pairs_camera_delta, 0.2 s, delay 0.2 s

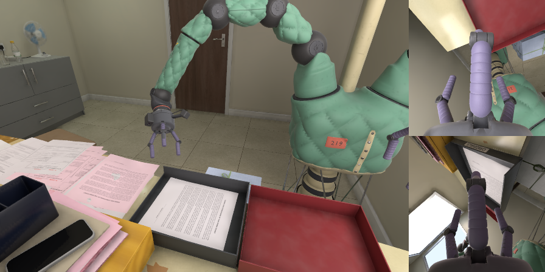R -130 53 700, 16 86 -48, -10 50 86, 87. L 417 78 420, 0 88 48, -96 -14 25, 102. Camera 498, 0 -88 -48

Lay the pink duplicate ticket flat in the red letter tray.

R: position x=-10 y=-11 z=+40 rotation rx=-4.4 ry=+17.3 rz=+9.2 grip=-12 | L: position x=+0 y=+0 z=+0
